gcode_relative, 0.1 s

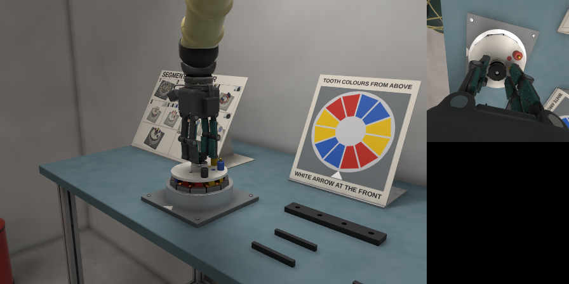R 652 -226 122, 0 0 -100, 100 -7 0, 43. Base. Camera 92 -854 368, 67 70 -26, 72 -69 0

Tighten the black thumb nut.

G91 G1 X0.8 Y0.5 Z-0.2 A0.0 B0.0 C11.5 S42.7
